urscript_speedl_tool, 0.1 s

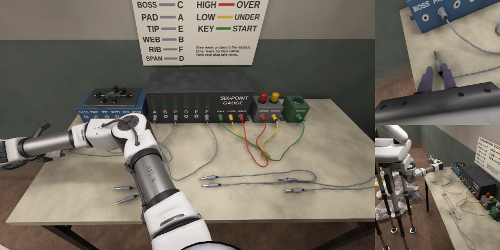R -463 534 446, 13 70 71, 98 0 -18, 23. Base. Head 20 44. Camera 1356, 0 69 72, 100 0 0

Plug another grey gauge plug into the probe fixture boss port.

speedl(in_tool([0.002, 0.006, 0.000, 0.02, -0.04, -0.04]), a=5)
rq_move(203)
set_base([0.000, 0.000, 0.00])
set_head([0.00, 0.00])
